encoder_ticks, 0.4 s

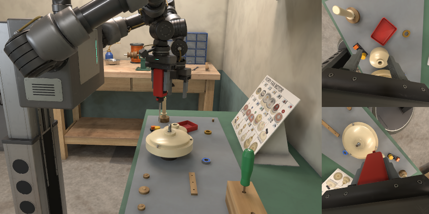R joints 123 -9 -102 105 -64 27 147, 381 66 278, 0 -1 -100, -87 49 0, 42. L joints 115 36 -118 124 -69 10 58, 443 253 199, 0 0 -100, 89 -46 0, 66. Torso joints 751. Base. Camera 463 -957 539, -7 95 -32, 100 8 2
3448,1940,891,3247,1315,2358,3721,42,3359,2460,711,3464,1262,2162,2702,66,751,0,0,2048

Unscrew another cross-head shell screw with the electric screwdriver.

3447,1933,892,3239,1316,2357,3722,30,3358,2460,710,3464,1263,2160,2702,66,752,0,0,2048
